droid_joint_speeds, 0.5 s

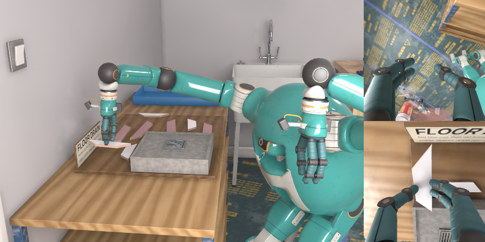R joints 125 65 -74 67 -84 100 -28, 641 -283 117, 8 -2 -100, -53 -85 -3, 22, tips 0 -21 145, 12 18 147, -12 18 147. L joints 127 115 -60 119 -66 111 -74, 369 400 199, 13 8 -99, -38 -92 -12, 39, tips 0 29 145, 12 -28 147, -12 -28 147. Torso joints 345. Base. Camera 1040 1063 628, -44 -85 -31, -89 46 -2

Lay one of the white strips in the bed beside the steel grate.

[0.03, 0.54, 0.09, 1.06, -0.03, -0.20, -0.55, 0.94, 0.000, 0.000, 0.000, 0.000, 0.000, 0.000, 0.000, 0.000, 0.000, 0.00, 0.00, 0.00, 0.00, 0.00, 0.00, 0.00, 0.69, 0.000, 0.000, 0.000, 0.000, 0.000, 0.000, 0.000, 0.000, 0.000, 0.000, 0.000, 0.000, 0.000]
